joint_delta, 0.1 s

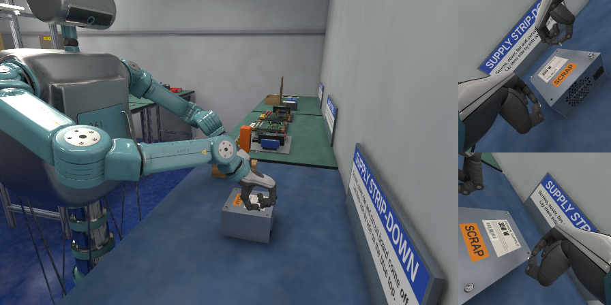R joints 73 17 -80 69 50 -47 30, 625 -38 106, 8 4 -100, 87 48 9, 0, tips 17 35 106, 19 53 109, 6 43 68. L joints 52 35 -63 107 23 -74 56, 525 128 101, 9 -1 -100, -99 13 -9, 0, tips 17 -35 106, 19 -53 108, 6 -44 68. Torso joints 374. Base. Camera 713 -690 500, -25 91 -33, 96 27 2

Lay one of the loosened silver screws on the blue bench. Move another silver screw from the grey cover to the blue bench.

R478570504641435448598501t500501499i500498499m500500500 L467533504482495556489500t501497499i500502499m500500500
